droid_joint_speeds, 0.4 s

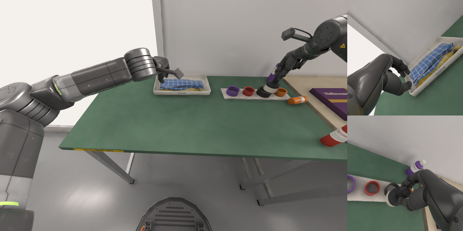R joints 112 54 -89 66 -109 74 -144, 651 -465 993, 0 0 -100, 91 -41 0, 16, tips 15 30 124, 25 61 126, 6 63 125, -10 43 56, -22 41 51. L joints 99 31 -80 103 38 -73 61, 627 62 987, 41 0 -91, -89 22 -40, 17, tips 15 -31 124, 24 -63 125, 6 -63 125, -10 -40 66, -21 -39 59. Torso joints 192. Base. Camera 153 1 1272, 66 2 -75, 3 -100 -1

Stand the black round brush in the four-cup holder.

[-0.08, -0.23, 0.04, -0.54, 0.10, -0.15, -0.28, 0.99, 0.000, 0.000, 0.000, 0.000, 0.000, 0.000, 0.000, 0.000, 0.000, 0.000, 0.000, 0.000, 0.000, 0.000, 0.000, 0.00, 0.00, 0.00, -0.01, 0.00, 0.00, 0.00, 0.82, 0.000, 0.000, 0.000, 0.000, 0.000, 0.000, 0.000, 0.000, 0.000, 0.000, 0.000, 0.000, 0.000, 0.000, 0.000, 0.000, 0.000, 0.000, 0.000]
